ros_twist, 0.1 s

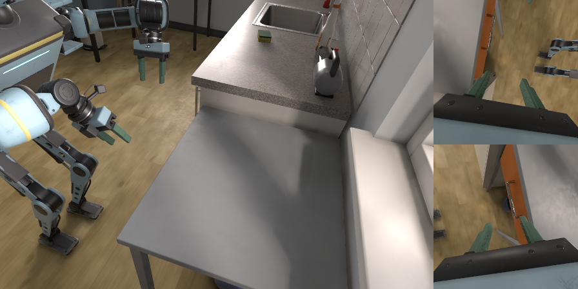R 502 -64 879, 43 34 -84, 89 -1 45, 60. L 493 180 961, 9 -31 -95, -99 1 -10, 64. Base. Camera 931 -570 1437, -17 72 -67, 95 30 8

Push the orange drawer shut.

right_twist: {linear: {x: -0.041, y: -0.040, z: 0.069}, angular: {x: 0.01, y: 0.19, z: 0.00}}
right_gripper: {position: 0.060}
left_twist: {linear: {x: 0.000, y: 0.000, z: 0.000}, angular: {x: 0.00, y: 0.00, z: 0.00}}
left_gripper: {position: 0.064}
cmd_vel: {linear: {x: 0.000, y: 0.000}, angular: {z: 0.00}}
